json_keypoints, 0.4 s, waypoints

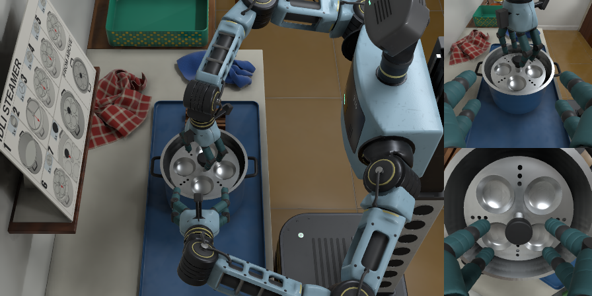R 475 29 197, 0 0 -100, -66 75 0, 58, tips 19 -37 131, 19 37 131, -19 37 131, -19 -37 131. L 477 220 290, 0 -90 -44, -100 0 0, 90, tips 19 53 131, 19 -53 131, -19 -53 131, -19 53 131. Base. Camera 435 930 1503, 0 -57 -82, -100 0 0
{"right": {"points": [475.3, 29.9, 317.4, 501.0, 0.2, 197.5, 449.4, 58.7, 197.3], "thumb": [18.6, -37.4, 130.9], "index": [18.6, 36.9, 131.4], "middle": [-18.6, 36.9, 131.3], "ring": [-18.6, -36.7, 131.2]}, "left": {"points": [477.0, 328.1, 342.6, 421.8, 220.4, 290.1, 531.3, 220.0, 290.1], "thumb": [18.6, 52.9, 131.4], "index": [18.6, -52.8, 131.4], "middle": [-18.6, -52.8, 130.9], "ring": [-18.6, 52.9, 130.8]}, "base": [0.0, 0.0, 0.000]}

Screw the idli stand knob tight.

{"right": {"points": [474.6, -16.0, 393.4, 500.8, -46.6, 273.5, 448.0, 13.3, 273.3], "thumb": [18.6, -38.0, 130.9], "index": [18.6, 38.2, 131.4], "middle": [-18.6, 38.5, 131.1], "ring": [-18.6, -37.7, 131.2]}, "left": {"points": [476.6, 327.8, 342.7, 421.4, 220.2, 290.2, 531.0, 219.7, 290.2], "thumb": [18.6, 53.0, 131.4], "index": [18.6, -53.0, 131.4], "middle": [-18.6, -52.9, 131.5], "ring": [-18.6, 52.6, 131.4]}, "base": [0.0, -0.1, 0.000]}
